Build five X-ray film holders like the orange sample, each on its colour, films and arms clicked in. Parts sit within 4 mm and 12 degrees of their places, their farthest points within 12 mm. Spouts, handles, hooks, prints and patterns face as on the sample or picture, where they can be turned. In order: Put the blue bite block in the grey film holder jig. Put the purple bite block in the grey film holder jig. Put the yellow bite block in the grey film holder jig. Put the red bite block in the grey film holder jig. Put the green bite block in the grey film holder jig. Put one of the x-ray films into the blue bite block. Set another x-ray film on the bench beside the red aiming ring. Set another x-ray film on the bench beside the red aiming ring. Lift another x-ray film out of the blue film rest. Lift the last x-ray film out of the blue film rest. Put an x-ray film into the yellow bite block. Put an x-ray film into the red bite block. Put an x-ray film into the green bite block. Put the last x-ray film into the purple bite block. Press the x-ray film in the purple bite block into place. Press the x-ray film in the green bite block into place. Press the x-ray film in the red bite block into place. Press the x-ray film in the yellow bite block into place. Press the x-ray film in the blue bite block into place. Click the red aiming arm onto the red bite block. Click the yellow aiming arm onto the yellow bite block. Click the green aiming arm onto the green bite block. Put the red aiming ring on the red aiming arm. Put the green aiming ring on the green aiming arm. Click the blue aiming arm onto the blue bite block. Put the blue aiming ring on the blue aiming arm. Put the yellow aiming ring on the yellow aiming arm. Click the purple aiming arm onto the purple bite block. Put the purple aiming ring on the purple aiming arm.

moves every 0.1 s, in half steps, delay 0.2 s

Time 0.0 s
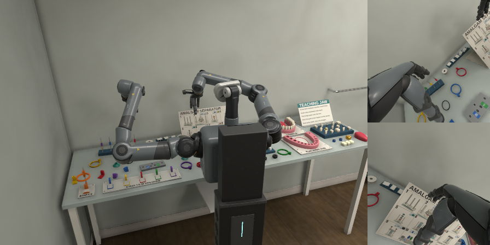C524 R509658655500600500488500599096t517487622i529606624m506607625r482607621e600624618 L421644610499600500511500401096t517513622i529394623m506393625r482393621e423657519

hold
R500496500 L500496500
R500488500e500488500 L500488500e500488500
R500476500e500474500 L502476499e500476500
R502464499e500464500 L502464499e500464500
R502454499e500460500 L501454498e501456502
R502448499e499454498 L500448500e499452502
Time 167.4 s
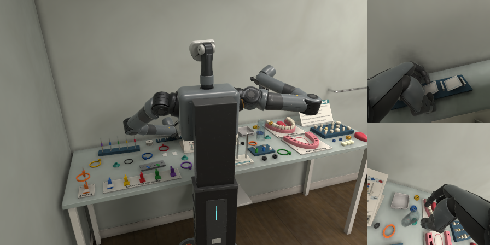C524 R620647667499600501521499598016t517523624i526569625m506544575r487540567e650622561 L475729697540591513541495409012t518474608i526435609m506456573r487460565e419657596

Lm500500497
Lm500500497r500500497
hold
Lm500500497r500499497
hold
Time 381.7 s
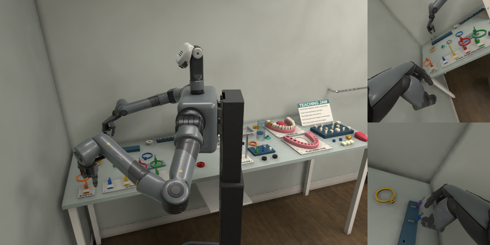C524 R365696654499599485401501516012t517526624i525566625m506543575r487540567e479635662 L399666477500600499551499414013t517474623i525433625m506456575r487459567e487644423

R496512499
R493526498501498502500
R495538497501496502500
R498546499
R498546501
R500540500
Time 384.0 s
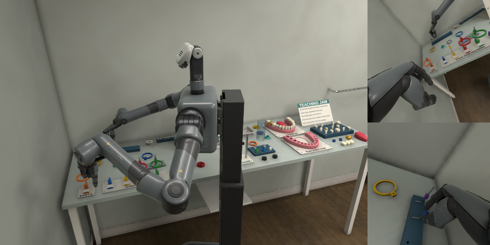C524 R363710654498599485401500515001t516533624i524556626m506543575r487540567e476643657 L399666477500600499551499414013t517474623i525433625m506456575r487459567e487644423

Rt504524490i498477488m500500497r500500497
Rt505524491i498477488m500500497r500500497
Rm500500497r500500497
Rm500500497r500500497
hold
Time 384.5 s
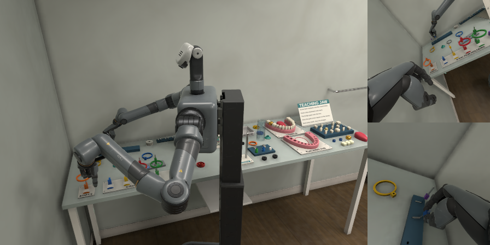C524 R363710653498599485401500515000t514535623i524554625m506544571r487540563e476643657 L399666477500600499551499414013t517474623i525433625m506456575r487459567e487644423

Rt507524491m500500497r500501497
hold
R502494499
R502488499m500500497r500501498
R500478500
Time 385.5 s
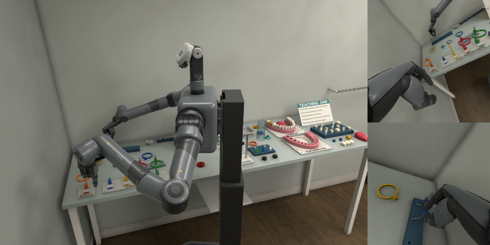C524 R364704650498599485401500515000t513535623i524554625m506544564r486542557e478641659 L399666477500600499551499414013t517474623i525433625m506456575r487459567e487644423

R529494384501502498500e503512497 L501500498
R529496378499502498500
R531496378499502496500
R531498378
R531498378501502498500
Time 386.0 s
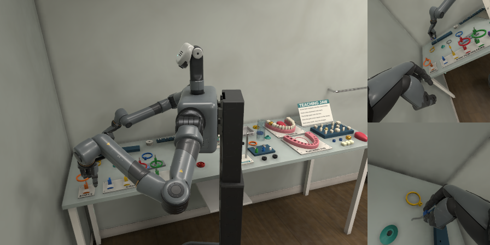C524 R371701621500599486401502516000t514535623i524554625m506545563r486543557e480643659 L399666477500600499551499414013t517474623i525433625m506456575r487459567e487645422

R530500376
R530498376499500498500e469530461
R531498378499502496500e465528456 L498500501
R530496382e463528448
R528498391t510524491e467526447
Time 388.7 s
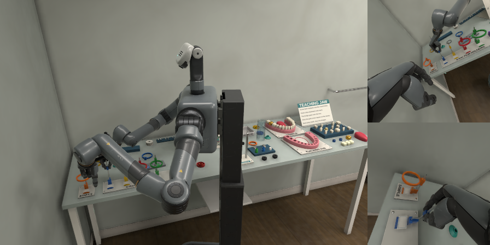C524 R384702563501599487403503522000t516535623i524554625m506545563r486543557e466660635 L399666477500600499551499414013t517474623i525433625m506456575r487459567e487645423

R500502500
R500506500
R500508500502500499500
R500508500t509525489
R500506500
R500506500
hold
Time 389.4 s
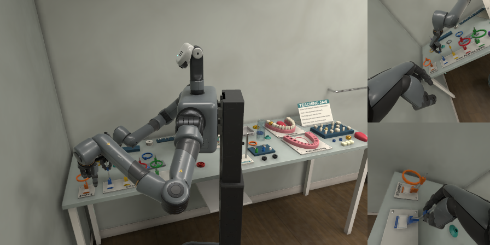C524 R384704564501599488403503522000t516535623i524554625m506545563r486543557e466660635 L399666477500600499551499414013t517474623i525433625m506456575r487459567e487645423

hold
hold
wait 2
R500502500
R500506500
R502510499
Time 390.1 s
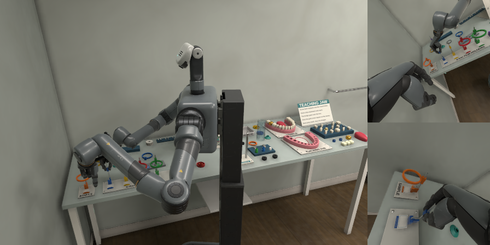C524 R384704564501599488403503522000t517535623i524555625m506545564r486543557e466661635 L399666477500600499551499414013t517474623i525433625m506456575r487459567e487645423

R501510498
R501512498
R501512496
R503516495
R502520491
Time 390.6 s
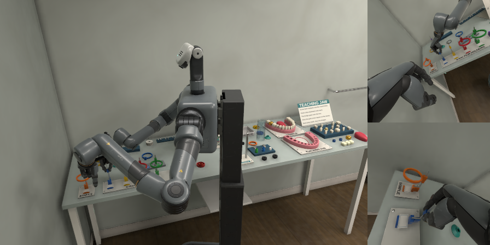C524 R384706563501599488403503522000t516535623i524555625m506545564r486543557e466661634 L399666477500600499551499414013t517474623i525433625m506456575r487459567e487645423

R502522491 L497502497
R502524491 L497502497
hold
R501516496
R502508499
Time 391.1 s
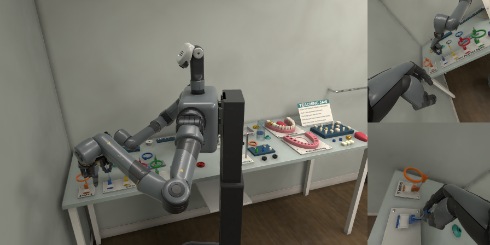C524 R384708563500599488403503522000t516535623i524554625m506545563r486543557e466662634 L400666478500600499551499414013t517474623i525433625m506456575r487459567e487645423

R501504504
hold
R501504502
R501504502 L498500501
hold
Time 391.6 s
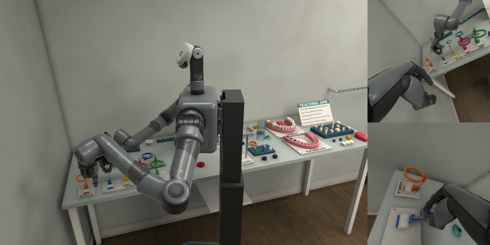C524 R384708563501599488403503522000t516535623i524555625m506545563r486543557e466662634 L399666477500600499551499414013t517474623i525433625m506456575r487459567e487645422

hold
L500500500
hold
hold
Rt505512496i499487495
Rt499500500i500499500
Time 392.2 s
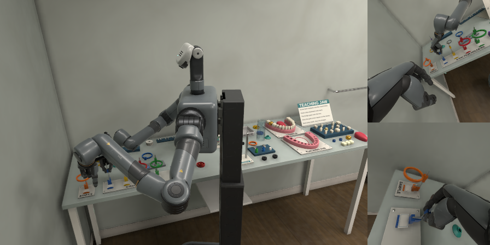C524 R384708563501599488403503522000t516535623i524555625m506545563r486543557e466662634 L399666477500600499551499414013t517474623i525433625m506456575r487459567e487645422

Rt500499500i500501500
Rt500499500i500502500
Rt501499500i500502500
Rt501498500i500502500
Rt501492500i501510499m500499504r500499504
Rt501492500i501509499m500499507r500499505
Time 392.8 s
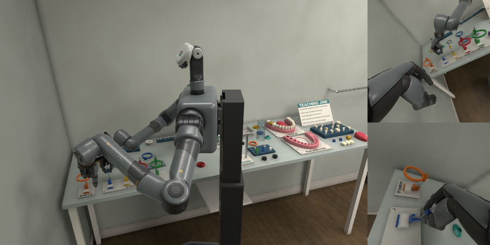C524 R384708563501599488403503522002t515533623i524557625m506545563r486543557e467662634 L399666477500600499551499414013t517474623i525433625m506456575r487459567e487645423

Rt501495501i501506500m500499509r500499505
Rt501500500m500500506r500499505
Rm500500504r500499505
Rt500501500m500501502r500499504
Rm500500502
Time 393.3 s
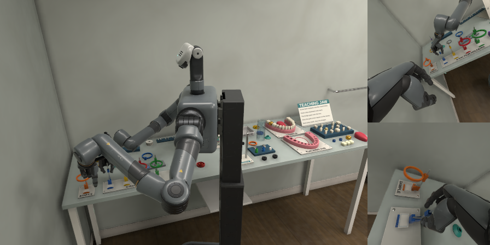C524 R384708563501599488403503522012t517526623i525566625m506543572r487541563e467662634 L399666477500600499551499414013t517474623i525433625m506456575r487459567e487645423

hold
Rm500500501
R502480501e494490508
R502446501e489480511
R502430501500498500500e489480511
R505444503500496500500e493482512
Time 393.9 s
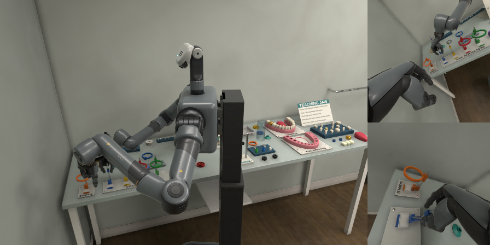C524 R384707563501599488403503522012t517527623i525566625m506544575r487540566e466661635 L399666477500600499551499414013t517474623i525433625m506456575r487459567e487645423

R506460509500488500500
R511466516500476500500
R518476526501462502500
R525488537501450502500
R528496542501444502500
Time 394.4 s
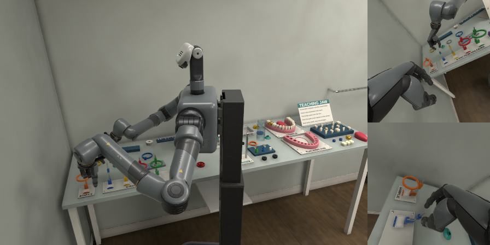C524 R386692565501599488401503512012t517527623i525566625m506544575r487540566e466656640 L399666477500600499551499414013t517474623i525433625m506456575r487459567e487644422

R531500543501440502500
R531502543501438502500
R530502542501438502500
R528502542501438502500
R528500542501438502500
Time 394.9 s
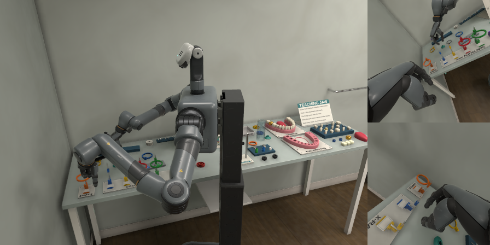C524 R394691576504600492408501461012t517527623i525566625m506544575r487540566e476645656 L399666477500600499551499414013t517474623i525433625m506456575r487459567e487645423

R531502543502438501500
R531502543502438501500
R531502543500438500500
R531502543498438501500
R531500543498436501500
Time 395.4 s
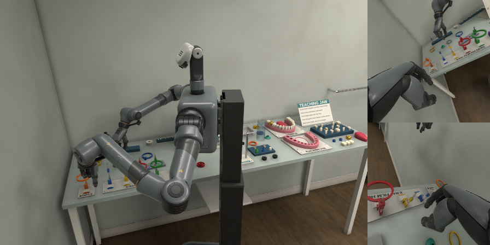C524 R402692588505600497445500416012t517527623i525566625m506544575r487540566e482630664 L399666477500600499551499414013t517474623i525433625m506456575r487459567e487645423

R531502543498436501500
R531502543498438501500
R531502543500438500500
R532502543500436500500
R532504543500436500500e486498495
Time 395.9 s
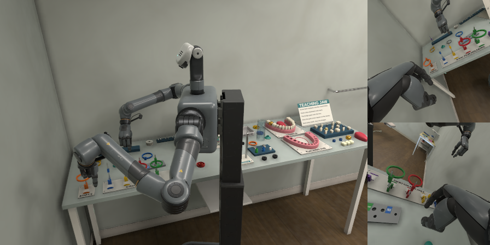C524 R410692600504600498501498400012t517527623i525566625m506544575r487540566e482629665 L399666477500600499551499414013t517474623i525433625m506456575r487459567e487644423

R531508543500438500500
R530512542500440500500
R529528540500440500500
R528546540500444500500
R525562537500450500500
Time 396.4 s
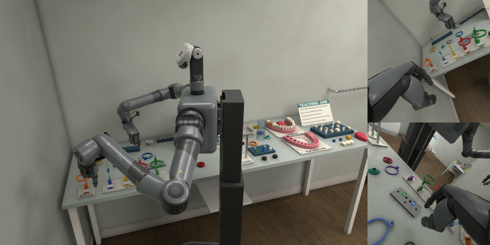C524 R419694611502600499555498417012t517527623i525566625m506544575r487540566e480629664 L399666477500600499551499414013t517474623i525433625m506456575r487459567e487645422

R523574531500454500500
R519568526500462500500
R513548517500472500500
R509530510500482500500
R506520507502490499500
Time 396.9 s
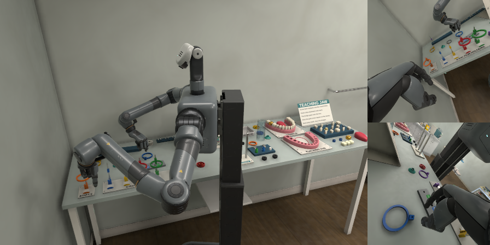C524 R425710620502600498586498450012t517527623i525566625m506544575r487540566e478636661 L399666477500600499551499414013t517474623i525433625m506456575r487459567e487645422

R504514505502494499500
R501508504500496500500
hold
hold
R502500499
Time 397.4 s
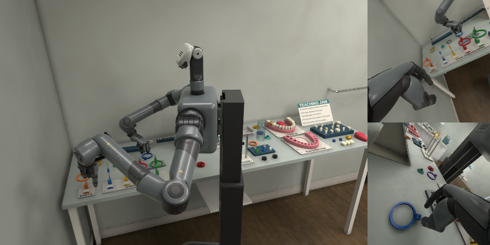C524 R426716622502600499591497459012t517527623i525566625m506544575r487540566e477638660 L399666477500600499551499414013t517474623i525433625m506456575r487459567e487645422

hold
hold
hold
R498514501501500502500e495498497
R498528501502500501500
R500536500
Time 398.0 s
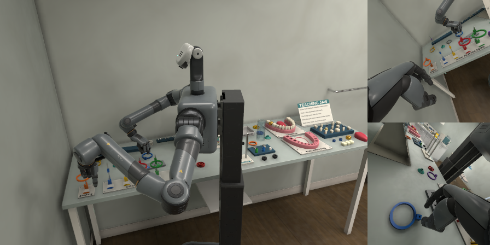C524 R427716622502600499591497459012t517527623i525566625m506544575r487540566e477638660 L399666477500600499551499414013t517474623i525433625m506456575r487459567e487645422

R500538500
R500530500
R500520500
R500510500
hold
